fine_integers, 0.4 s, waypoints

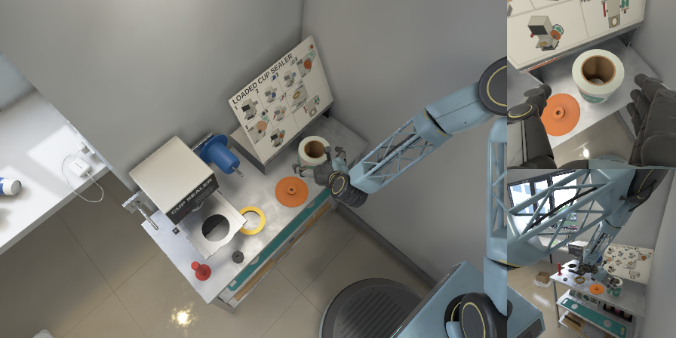R 692 -128 162, 66 -31 -68, -45 -89 -3, 144, tips 0 -85 176, 30 83 178, 0 83 178, -30 83 178. Base. Camera 361 377 1281, 38 -25 -89, -65 -75 -7
69175,-12777,16241,26653,-6580,11660,14406,0,-8462,17574,3034,8250,17812,0,8274,17817,-3034,8264,17811,0,0,0

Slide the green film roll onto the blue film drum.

69098,-13878,15367,26180,-6958,11699,14377,0,-8451,17582,3034,8304,17800,0,8303,17820,-3034,8196,17804,-14,0,2
